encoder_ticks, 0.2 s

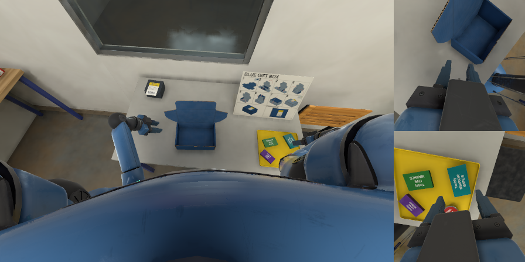R joints 68 23 64 14 -85 -77, 319 -665 94, 24 4 -97, 15 -99 0, 76. L joints 14 -1 107 37 -100 -75, 459 174 190, 20 -56 -80, -94 -34 1, 39. Torso joints 795. Base. Head -6 66. Camera 89 -6 918, 41 -4 -91, -11 -99 0
2821,2315,2777,2204,1086,1168,76,2209,2035,3271,2471,913,1193,39,795,0,0,2048,1979,2798

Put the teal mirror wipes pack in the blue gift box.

2820,2305,2799,2203,1077,1172,76,2217,2035,3269,2475,910,1186,39,795,3,-12,2076,1980,2798
